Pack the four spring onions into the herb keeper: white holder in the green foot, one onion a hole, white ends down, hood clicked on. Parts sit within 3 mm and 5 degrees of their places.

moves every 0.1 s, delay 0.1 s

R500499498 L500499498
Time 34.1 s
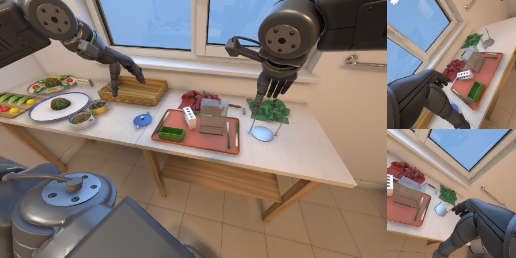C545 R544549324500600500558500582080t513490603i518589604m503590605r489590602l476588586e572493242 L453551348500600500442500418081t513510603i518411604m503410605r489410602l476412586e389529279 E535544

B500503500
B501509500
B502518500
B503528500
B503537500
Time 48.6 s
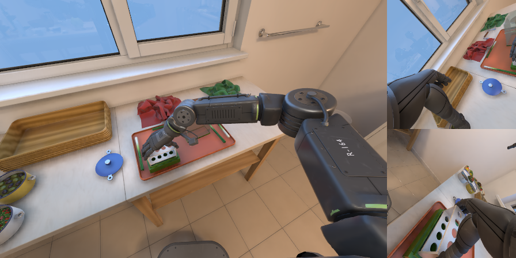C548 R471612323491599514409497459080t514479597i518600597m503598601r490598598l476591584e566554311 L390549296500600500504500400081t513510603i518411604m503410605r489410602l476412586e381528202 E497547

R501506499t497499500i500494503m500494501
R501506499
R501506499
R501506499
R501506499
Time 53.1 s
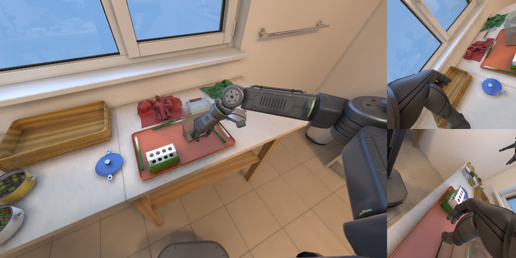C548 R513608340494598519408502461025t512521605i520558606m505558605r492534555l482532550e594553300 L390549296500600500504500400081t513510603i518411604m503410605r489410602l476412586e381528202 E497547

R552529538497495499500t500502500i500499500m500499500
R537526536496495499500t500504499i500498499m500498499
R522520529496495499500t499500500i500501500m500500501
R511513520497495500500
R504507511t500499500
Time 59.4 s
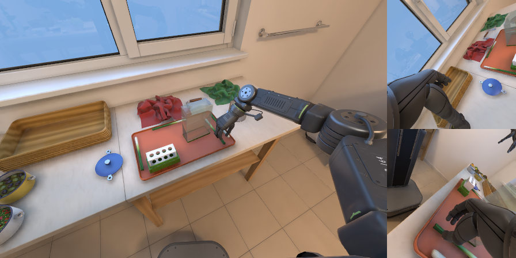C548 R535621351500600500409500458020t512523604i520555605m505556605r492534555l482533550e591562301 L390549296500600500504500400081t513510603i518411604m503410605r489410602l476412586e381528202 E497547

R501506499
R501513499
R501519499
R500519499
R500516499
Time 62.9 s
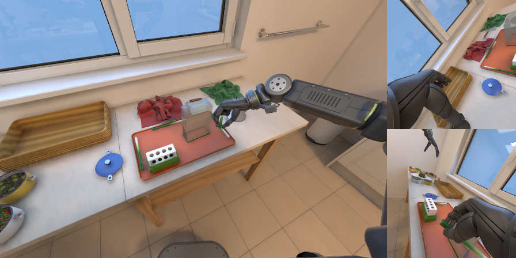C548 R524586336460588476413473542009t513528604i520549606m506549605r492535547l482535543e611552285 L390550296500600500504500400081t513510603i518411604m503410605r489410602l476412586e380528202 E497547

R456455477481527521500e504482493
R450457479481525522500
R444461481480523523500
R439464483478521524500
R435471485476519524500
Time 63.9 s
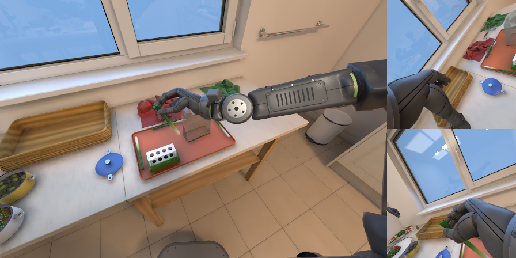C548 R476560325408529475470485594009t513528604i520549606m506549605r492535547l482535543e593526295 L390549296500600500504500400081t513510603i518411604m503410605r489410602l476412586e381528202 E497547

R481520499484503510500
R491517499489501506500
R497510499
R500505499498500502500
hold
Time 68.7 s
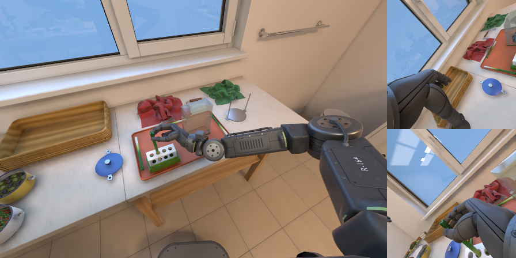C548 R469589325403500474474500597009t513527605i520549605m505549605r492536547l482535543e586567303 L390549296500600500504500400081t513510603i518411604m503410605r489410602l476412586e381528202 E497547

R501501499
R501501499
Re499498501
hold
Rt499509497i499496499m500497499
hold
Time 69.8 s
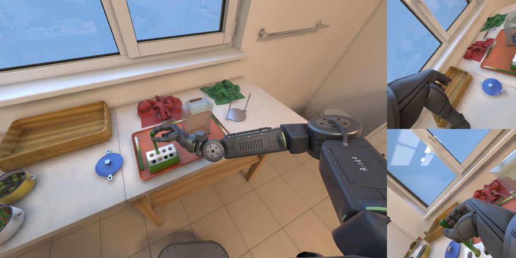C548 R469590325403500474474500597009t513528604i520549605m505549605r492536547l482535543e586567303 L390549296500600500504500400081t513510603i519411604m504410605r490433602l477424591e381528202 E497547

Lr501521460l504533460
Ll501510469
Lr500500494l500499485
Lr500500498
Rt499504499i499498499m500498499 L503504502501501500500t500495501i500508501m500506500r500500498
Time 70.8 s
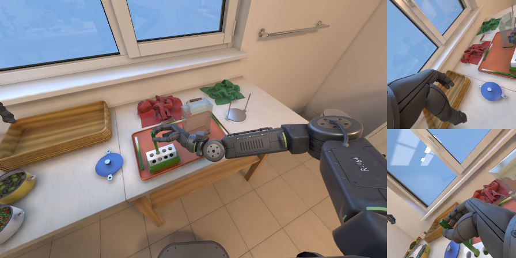C548 R470590325403501474474500597012t514526605i520551605m506551606r492536547l482535543e586567303 L394557302501600504494504400056t513496605i520429605m505426605r491466556l482467551e379530205 E497547

R532488509503497487500i500505500m500505500r500500502l500499503 L541549538509526499500t500488500i500512500m500512500
R536476512505495479500r500499503 L543550539508527499500t500489500m500512500
R532464513507493472500r500497504l501498505 L543550540507528499500t500490500i500505500m500505500
R527456515508492468500r500499505l500500503 L542550541506529499500t500497500i500504500m500505500
R521452516509491466500r500500503l500500502 L541550541505529499500t500496500m500503500
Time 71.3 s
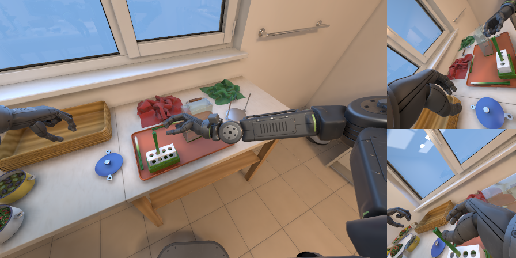C548 R482583329408525469469502595020t513523605i520556605m506556606r492534551l482533547e595552299 L410578319506599513459515410024t513479605i520443605m505442605r491466556l482467551e372541220 E497547

R517452518509491465500r500501503l500500501 L540551542504529499500t500495499i500503499m500504499r500500499l501500499
R515453518509490465500r500500502l500500501 L538552543503529499500t501482495i499509498m500509497r500500498l501500498
R515456519509490466500 L536553545502528500500t500497499i500501499m500502499r500500499l500500499
R516459519509490467500l500500501 L533553546501528499500t500504501i500497501m500498501l500500501
R518462519510489467500 L530553545501527499500r500500501l500500501
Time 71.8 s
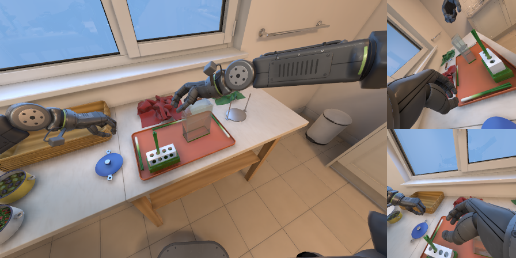C548 R489566337436568464459509591021t513523605i520556605m506556606r492534555l482534549e590518293 L426599337513598513427518435008t513470603i519449604m505449604r491467555l482467549e373561246 E497547

R522466517510489467500r500500501l501499501 L527548541501525499500
R526468515510488467500e472473494 L522542535501521499500
R530472513510488468500e474475493 L517532527500515500500
R533475510511488469500 L511523518
R532480507510489471500 L506513511
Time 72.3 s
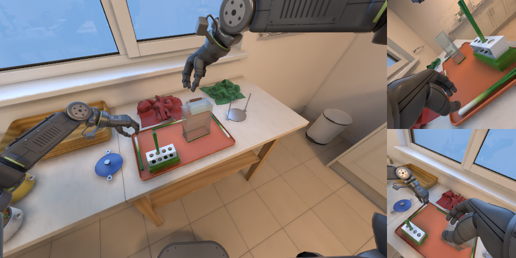C549 R501554344479593469450518585021t513523605i520556605m506556606r492534556l482533550e580506290 L436617351519598507411520460018t513476604i520445605m505445605r491467556l482467550e386578268 E497547

R528485504509490475500 L503506505501501500500
R520491502507492481500
R512496501505494487500
R506499500504496492500
hold
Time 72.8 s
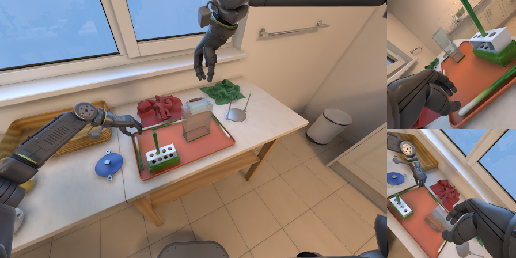C548 R510549346511597478447524581021t513523605i520556605m506556606r492534556l482533550e575500287 L437620354519598508410520462018t513476604i520445605m505445605r491467556l482467550e389580272 E497547

R501500499501499498500
hold
hold
hold
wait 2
L501498498
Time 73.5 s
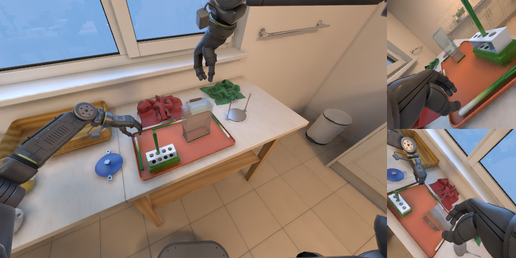C548 R511549346514597480446525581021t513523605i520556605m506556606r492534556l482533550e574500287 L437620354519598508410520461018t513476604i520445605m505445605r491467556l482467550e389580272 E497547

hold
hold
hold
L501504499
L501509499
L501513499
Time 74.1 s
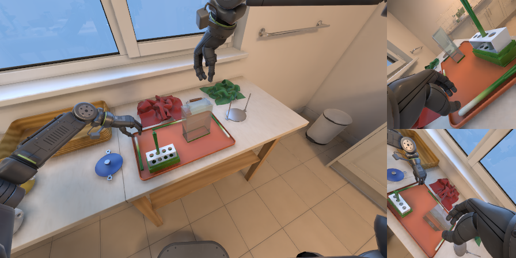C548 R511549346514597480446525581021t513523605i520556605m506556606r492534556l482533550e574500287 L437620354519598508410520461018t513476604i520445605m505445605r491467556l482467550e389580272 E497547

L501514499
L501512499
L502508499
L505504501
L508501503
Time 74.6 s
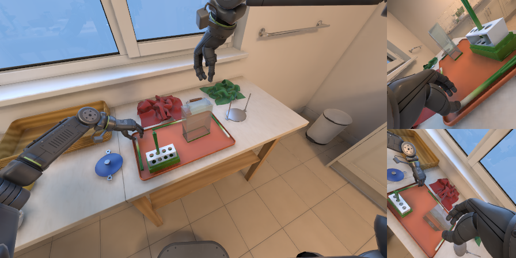C548 R511549346514597480446525581021t513523605i520556605m506556606r492534556l482533550e574500287 L437625354519598508410520461018t513476604i520445605m505445605r491467556l482467550e390583272 E497547

L513500505e506499509
L517499506
L520496507
L519493507
L516489506
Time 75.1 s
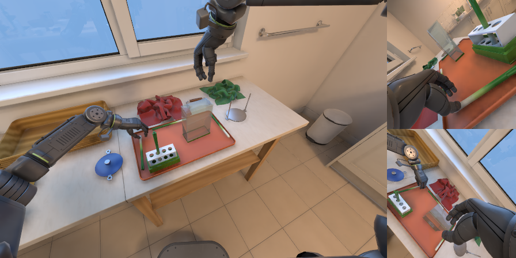C548 R511549346514597480446525581021t513523605i520556605m506556606r492534556l482533550e574500287 L442625356519598508410520461019t513476604i520445605m505445605r491467556l482467550e392582275 E497547

L512487504
L508489501
L504493500
hold
hold
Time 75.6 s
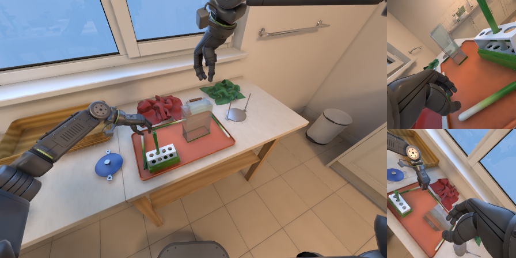C548 R511549346514597480446525581021t513523605i520556605m506556606r492534556l482533550e574500287 L446621358519598508410520461018t513476604i520445605m505445605r491467556l482467550e394582277 E497547

hold
hold
L501497490498500503500
L501496479497501506500
L502495462495503511500
L503497450494505513500
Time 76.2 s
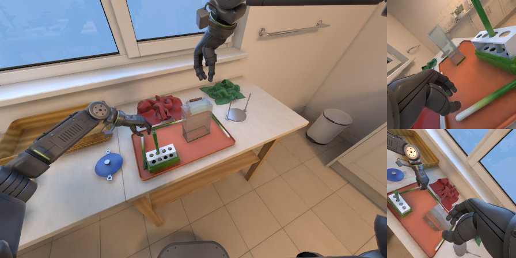C548 R511549346514597479446525581021t513523605i520556605m506556606r492534556l482533550e574500287 L446621354515599506409516461018t513476604i520445605m505445605r491467556l482467550e392581276 E497547

L505503449495507512500
L506508455496507509500
L506510468498506506500
R501500499 L504509479499505503500
L503511489
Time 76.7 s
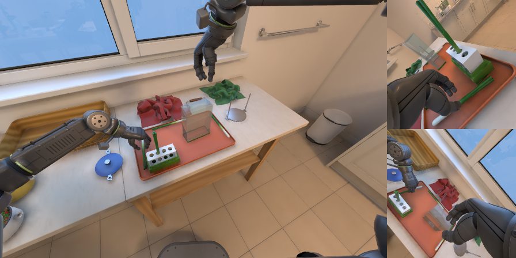C548 R511549346514597480446525581021t513523605i520556605m506556606r492534556l482533550e574500287 L447623337501600500405501469018t513476604i520445605m505445605r491467556l482467550e386578269 E497547

L501515495
L501515498
L501512499
hold
hold
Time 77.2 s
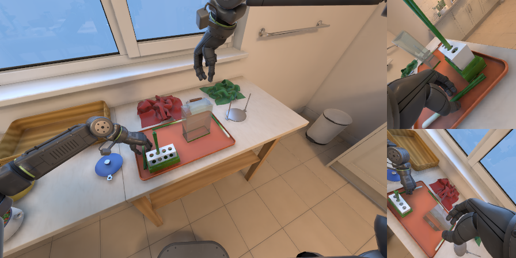C548 R511549346514597480446525581021t513523605i520556605m506556606r492534556l482533550e574500287 L447628335500600500404500471018t513476604i520445605m505445605r491467556l482467550e386579268 E497547

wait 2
L501500499t500497500i500503500m500503500
Lt500495500i500506500m500505500
Lm500505500
Lt500495500i500506500m500505500
L500498499t500496500i500506500m500505500
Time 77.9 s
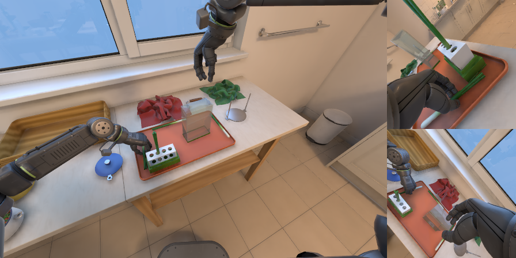C548 R511549346514597480446525581021t513523605i520556605m506556606r492534556l482533550e574500287 L447629335500600500404500471010t513473605i520450606m505450605r491467556l482467550e386580268 E497547

L500494499499500500500t500499500i500504500m500501500e499495502
L497488499496501496500t500495498i499503498m500502498r500500499
L494481498492502491500t501489496i499504497m500504497r500500497l500500498
L489469494485502485500i499503498l501500498
L485458489479500480500i499504499l501500498
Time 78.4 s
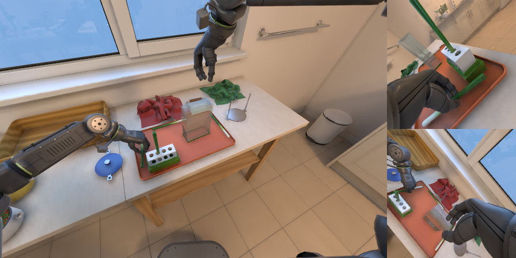C548 R511549346514597480446525581021t513523605i520556605m506556606r492534556l482533550e574500287 L446625335506600494404504472007t513472604i520453605m506452605r491467554l482467549e385578268 E497547

L484448485474497477500i499505499r500500498l501500498e495485501
L487443482472494477500r500500498
L493443481471490477500
L499446480471486478500r500500498l500500498
L506451481471483479500
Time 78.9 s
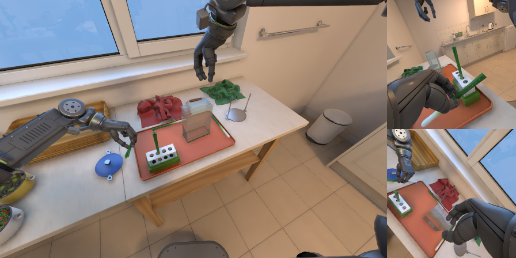C548 R511549346514597480446525581021t513523605i520556605m506556606r492534556l482533550e574500287 L442604327537585462411521460007t513471604i520452606m506452605r492467551l482467546e383573267 E497547

L510457483472480480500
L515464485474478481500r500499498l500499498
L518470487475477481500
L520477490476475481500
L521483492477474481500
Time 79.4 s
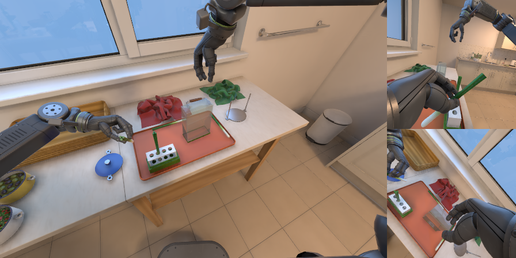C548 R511549346514597479446525581021t513523605i520556605m506556606r492534556l482533550e574500287 L448587321570553452434522429007t513471604i520452606m506452605r492466548l482466544e378571258 E497547

L522489495479473481500r500499499l500499499e492500471
L522493497481472481500e494505471
L521497498483472481500e497511473
L519500499484473482500e499515475
L514502499487476484500m499504499r500499499e502518478
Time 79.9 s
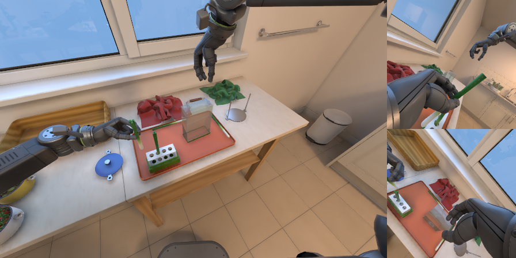C548 R511549346514597479446525581021t513523605i520556605m506556606r492534556l482533550e574500287 L457582321594519473471511405007t513471604i520452606m506452605r492465547l482465543e374571246 E497547

L510502499489479487500e503519480
L505502499492485490500e504517485
L503502499495490494500e503514489
L501501499498494497500
hold
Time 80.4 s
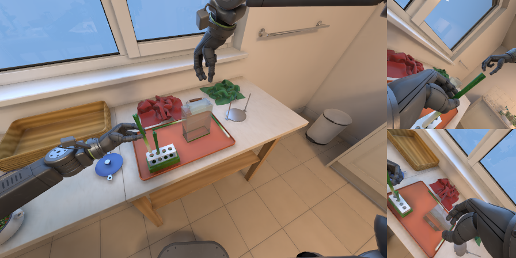C548 R511549346514597480446525581021t513523605i520556605m506556606r492534556l482533550e574500287 L460582321600502496496500400007t513471604i520452606m505452605r492464547l482465543e375577238 E497547

L501500499500499499500
hold
hold
L501499498
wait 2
L501506499499500501500
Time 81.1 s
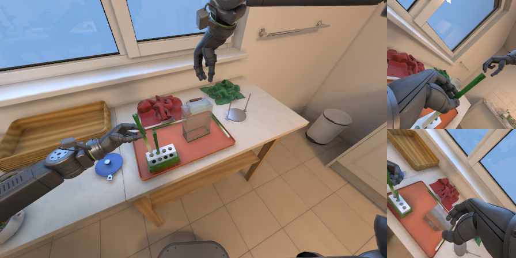C548 R511549346514597480446525581021t513523605i520556605m506556606r492534556l482533550e574500287 L460582321600501497497500400007t513471604i520452606m505452605r492464547l482465543e376579237 E497547

L501513500498500502500
L501520500e505513499
L501524500e509521497
L501527499e512527494
L501529499e513529493
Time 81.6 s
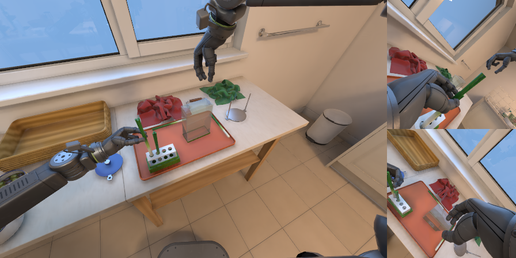C548 R511549346514597480446525581021t513523605i520556605m506556606r492534556l482533550e574500287 L460588322600502497497498400007t513471604i520452606m505452605r492464547l482465543e377582237 E497547

L500529499e515529493
L501529499e515528493
L501524499e514524494
L501521499e513520495
L501515499e510515496
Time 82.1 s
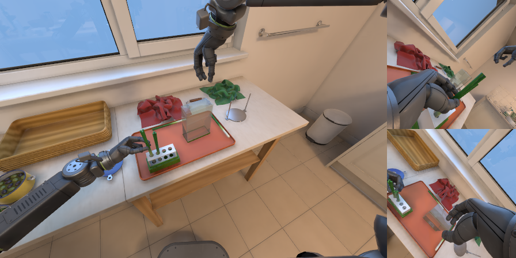C548 R511549346514597480446525581021t513523605i520556605m506556606r492534556l482533550e574500287 L460600322600502497497498400007t513471604i520452606m505452605r492464547l482465543e383593234 E497547

L500510499500500501500e508511497
L501506499
hold
hold
hold
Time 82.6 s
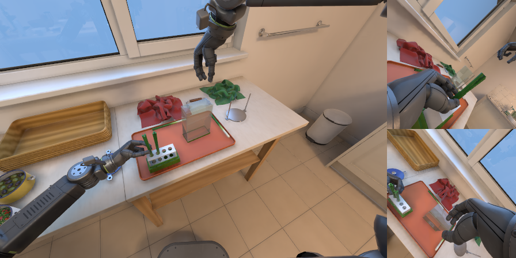C548 R511549346514597480446525581021t513523605i520556605m506556606r492534556l482533550e574500287 L460604322600503497497498400007t513471604i520452606m505452605r492464547l482465543e386598232 E497547

R499508503502500500500 Lt501493498
R496518508505499501500 L500499499t500498499i500502499m500501499
R492533515509500503500e495506508 L497499499t500501500i500499500m500499500
R489545521512501505500e496512512 L493499499t500501500i500498500m500498500
R489553524513504507500e500523519 L487499499501501502500t500501500i500498500m500498500
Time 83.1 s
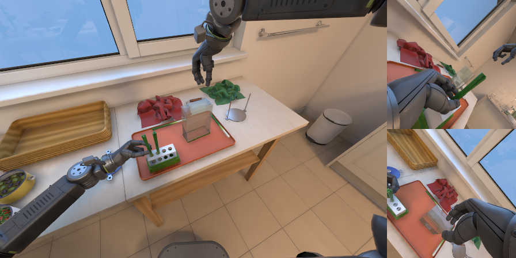C548 R509556350512598485446519582021t513523605i520556605m506556606r492534556l482533550e574501289 L460604322600503497497498400009t513473604i520451606m505451605r492464547l482465543e386598232 E497547

R490555525512506508500e502531524 L483498499502502505500t500502500i500497500m500497500
R493551523509507508500e504534524 L482495499504504514500t500505500i500493500m500494500r500501501l500500501
R495543519507507507500e502529520 L484492498507507523500t500503500r500502503
R497531514504505506500e500521514 L486487498509508530500t500502500r500501505l501502504
R498520508503503504500e498512509 L487484498510509532500i500499500l501503504
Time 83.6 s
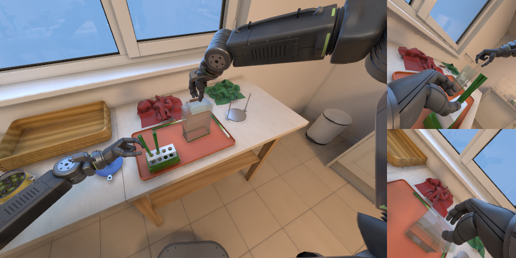C548 R505576360503600498452503588021t513523605i520556605m506556606r492534556l482533550e574511296 L453603322598520493492502400020t513477604i520444606m505445605r492466549l481465544e381591232 E497547

R500510504 L487481499510509533500r500500502l500501504
R501504501501501501500 L487479500510509533500r500500503l500500503
L486476501510509533500
L485474501510509533500
L483473502510509533500r500500502l500500501
